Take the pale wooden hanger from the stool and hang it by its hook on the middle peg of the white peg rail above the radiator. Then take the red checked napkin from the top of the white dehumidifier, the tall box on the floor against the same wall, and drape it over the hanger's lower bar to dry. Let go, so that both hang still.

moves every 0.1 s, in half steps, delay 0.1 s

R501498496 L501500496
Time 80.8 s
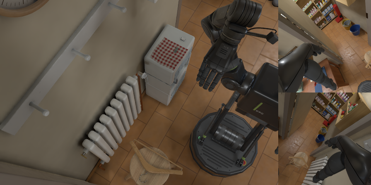C569 R556707345500600500447500415096t515488623i521606624m504606625r487607622l472604602e567724406 L603707293500600500553500585096t515512623i521394624m504394625r487393622l472396602e666719311

R501502496 L501502496e498504501
R501510496e498512501 L501512496e498512501
R501524496e500524500 L501524496e498524501
R501536496e499538498 L503538495e498538501
R500548494e498548499 L502548493e503546495
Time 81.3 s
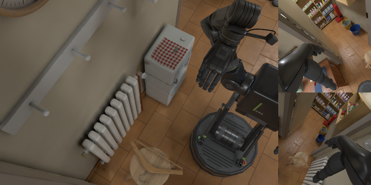C569 R556708345500600500447500415096t515488623i521606624m504606625r487607622l472604602e566726406 L603708293500600500553500585096t515512623i521394624m504394625r487393622l472396602e666720311

R500556494e492556502 L502560493e515546487
R500558494e493556504 L500562494e516544485
R500552494e494552500 L500556494502500499500e506546492
R500548492e497550497 L500548494e498548499
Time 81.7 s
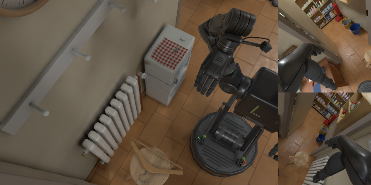C569 R556720345500600500447500415096t515488623i521606624m504606625r487607622l472604602e565736406 L603720292500600500553500585096t515512623i521394624m504394625r487393622l472396602e669729309

R498548494e497550497 L498546494e496548499
R498550494502500499500e498550499 L498548494e499546498
R498546494e499548496 L500546494e498546499
R496548487e495548491 L500546494e498546499
